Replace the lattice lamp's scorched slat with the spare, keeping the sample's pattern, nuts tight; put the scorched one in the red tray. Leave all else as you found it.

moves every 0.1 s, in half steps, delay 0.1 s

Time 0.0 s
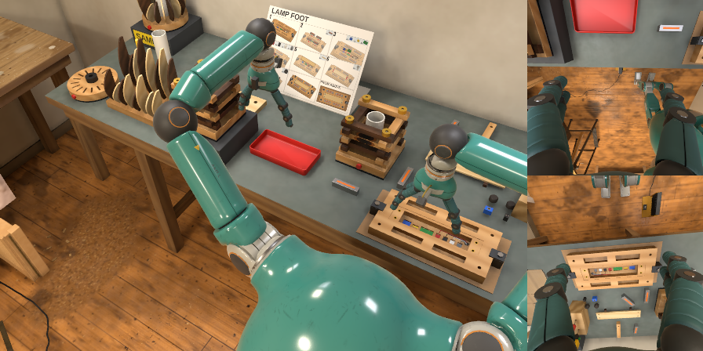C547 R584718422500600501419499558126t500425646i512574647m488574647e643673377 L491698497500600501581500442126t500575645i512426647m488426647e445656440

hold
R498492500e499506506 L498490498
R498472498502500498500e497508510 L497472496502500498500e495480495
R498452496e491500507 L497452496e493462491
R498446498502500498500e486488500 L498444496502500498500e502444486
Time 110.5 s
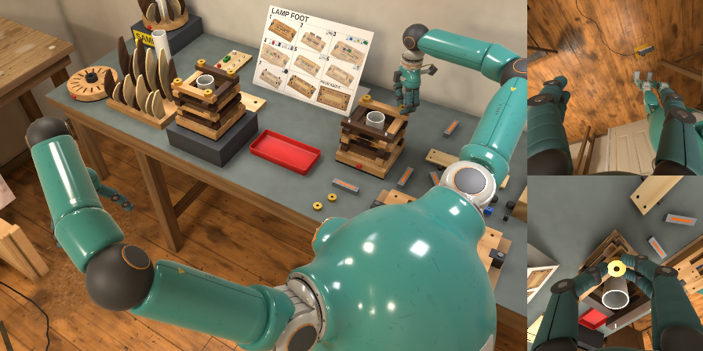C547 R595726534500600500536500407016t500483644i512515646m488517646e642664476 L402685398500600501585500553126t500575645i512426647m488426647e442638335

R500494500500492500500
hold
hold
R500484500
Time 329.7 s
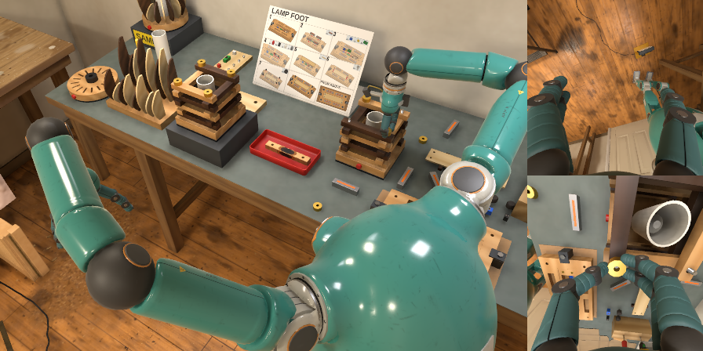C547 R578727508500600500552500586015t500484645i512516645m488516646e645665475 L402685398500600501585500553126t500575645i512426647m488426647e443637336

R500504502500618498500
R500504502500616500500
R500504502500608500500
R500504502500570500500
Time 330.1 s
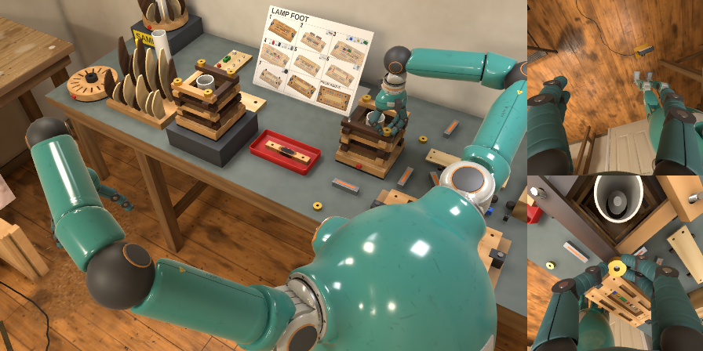C547 R578727509500600500599500516015t500484645i512516646m488516646e644665475 L402685398500600501585500553126t500575645i512426647m488426647e443637336

R500504500
R500504500500504500500
hold
Rt500513495i500492498m500488496
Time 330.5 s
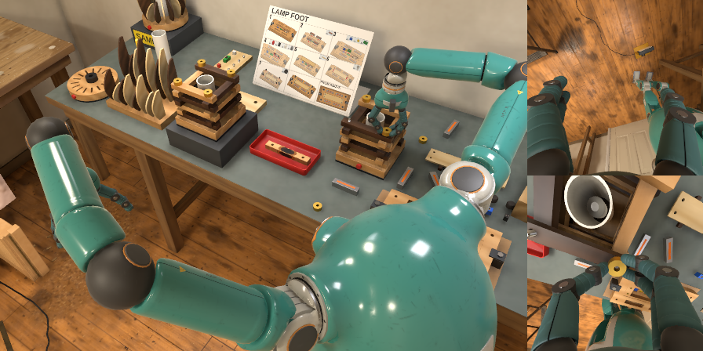C547 R578727509500600500599500485015t500484645i512516646m488516646e644665475 L402685398500600501585500553126t500575645i512426647m488426647e443637336

R500504500500502500500t500504499i500497500m500496499
Rt500499500i500501500m500501500
R502504500500496500500t500498500i500502500m500502500e498496500
R502502498498482500500t500497500i500503500m500503500e498494498 Le496506498
R500500498500446500500t500497500i500504500m500504500
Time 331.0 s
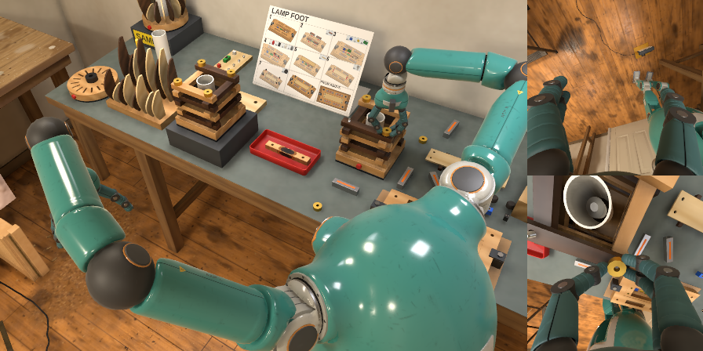C547 R578727509500600500599500485019t500482645i512517646m488518646e644665475 L402685398500600501585500553126t500575645i512426647m488426647e443637336

R500500498500408500500t500497500
R500494498500390500500i500501500m500501500
R500498498498388500500t500498500i500501500
R500500500498388500500t500498500i500502500m500501500
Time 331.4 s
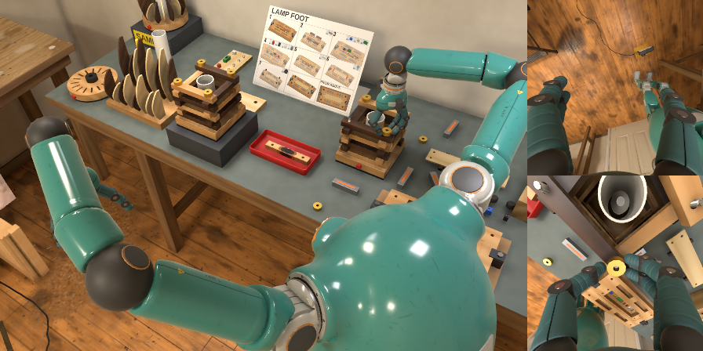C547 R578727509500600500591500541026t500478645i512521646m488522646e645665475 L402685398500600501585500553126t500575645i512426647m488426647e443638335

R500500500500388502500e500500498
R502500500500388502500
R502500498500388500500
R502502500498388500500
